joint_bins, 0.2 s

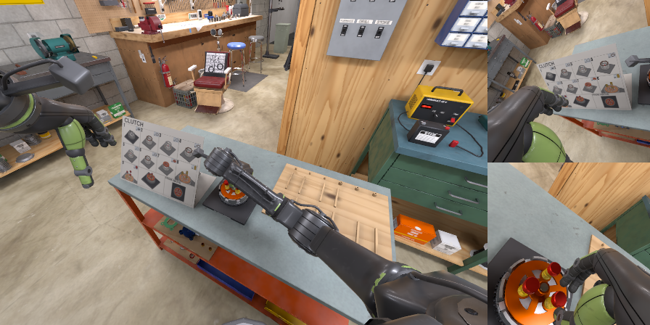R joints 46 4 -44 81 -4 -108 79, 564 -97 126, 0 1 -100, 69 -72 -1, 28, tips 15 26 124, 24 69 126, 7 68 126, -10 40 65, -22 40 57. L joints 103 53 -66 122 81 -101 65, 424 194 426, 0 -1 -100, -100 0 0, 96, tips 15 12 123, 21 -106 124, 4 -106 125, -13 -107 122, -28 -104 102. Torso joints 463. Base. Camera 105 -17 658, 72 -17 -67, -22 -97 0

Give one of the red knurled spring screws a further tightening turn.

128 136 127 137 137 138 109 74 128 128 128 128 128 128 128 128 128 128 128 128 128 128 128 128 128 128 128 128 128 128 255 128 128 128 128 128 128 128 128 128 128 128 128 128 128 128 128 128 128 128
